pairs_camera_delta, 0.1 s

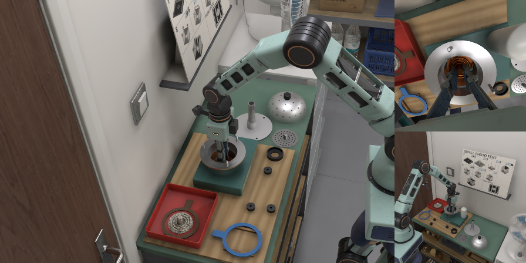R 81 82 1691, 8 71 70, 32 -68 66, 15. Base. Camera 2188, -8 -71 -70

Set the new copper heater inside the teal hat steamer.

position x=+0 y=+1 z=+0 grip=+17
